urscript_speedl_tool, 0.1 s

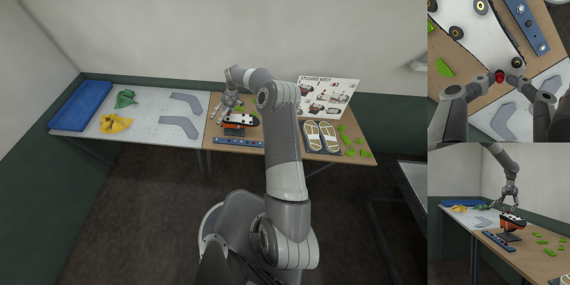R 102 755 675, 0 100 0, -74 0 -67, 18, tips 0 -18 175, 30 126 156, 0 23 176, -30 126 155. Camera 935, 0 87 50, 100 0 0

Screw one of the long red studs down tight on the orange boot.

speedl(in_tool([-0.001, 0.001, 0.000, 0.03, 0.00, 0.27]), a=5)
rq_move(255)
set_thumb([0.000, 0.011, 0.000])
set_index([0.000, 0.000, 0.000])
set_middle([0.000, 0.000, 0.000])
set_ring([0.000, 0.000, 0.000])
